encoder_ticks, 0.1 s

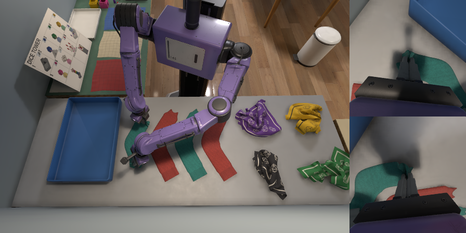R joints 143 -13 16 110 10 -36 -54, 450 -105 820, 0 0 -100, -99 12 0, 5. L joints 88 7 78 56 72 64 -4, 667 -32 825, 33 -26 -91, -62 -78 -1, 5. Torso joints 676. Base. Camera 746 230 1757, -38 -18 -91, -40 91 -1
3678,1900,2230,3298,2166,1636,1430,5,3050,2125,2939,2689,2866,2776,1999,5,676,0,0,2048

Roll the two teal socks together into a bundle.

3725,1912,2253,3307,2168,1589,1464,3,3085,2155,2943,2734,2871,2804,2000,3,676,0,0,2048
